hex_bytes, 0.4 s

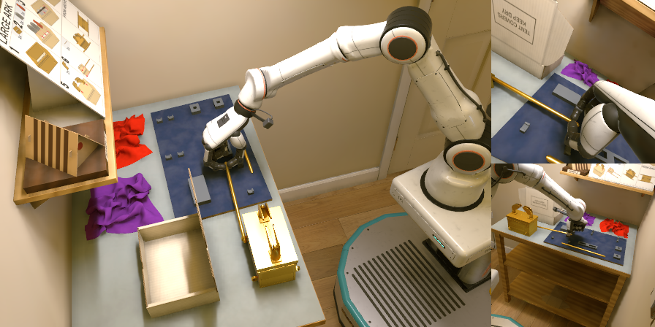R -130 1094 931, 2 99 -13, -97 -1 -26, 0, tips 25 54 155, 26 77 157, 9 64 89, -14 61 80, -32 60 72. Camera 1136, -5 76 65, 100 6 0

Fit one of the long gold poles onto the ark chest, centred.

9E58118BD7F582A801FEF800800800800800800800800800800800800800800800
